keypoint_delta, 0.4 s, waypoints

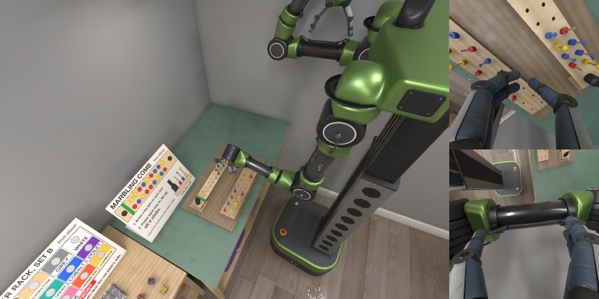R 390 372 915, 0 100 0, -83 0 55, 126, tips 0 -75 146, 12 74 147, -12 74 147. L -53 982 694, 0 100 0, -19 0 98, 12, tips 0 15 146, 12 -14 147, -12 -14 146. Base. Camera 1898, -7 76 65, 100 9 0

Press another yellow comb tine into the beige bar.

R500500500 L584512468493500502505500496t500500500i500501500m500499500 B500500500
